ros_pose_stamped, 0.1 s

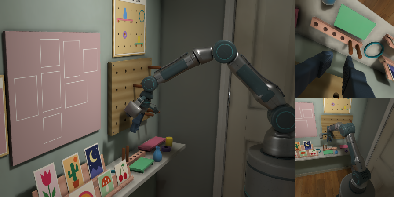R 631 366 187, 25 19 -95, -45 89 5, 27. Base. Camera -457 1544 665, 63 -75 -19, -76 -65 2
pose: {position: {x: 0.6313, y: 0.3662, z: 0.1874}, orientation: {x: -0.227, y: 0.961, z: 0.062, w: 0.147}}
gripper: {position: 0.0267}
base: {forward: 0.0000, left: 0.0000, turn_left: 0.000}

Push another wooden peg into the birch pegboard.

pose: {position: {x: 0.6339, y: 0.3859, z: 0.1605}, orientation: {x: -0.242, y: 0.967, z: 0.036, w: 0.075}}
base: {forward: 0.0002, left: 0.0001, turn_left: 0.000}
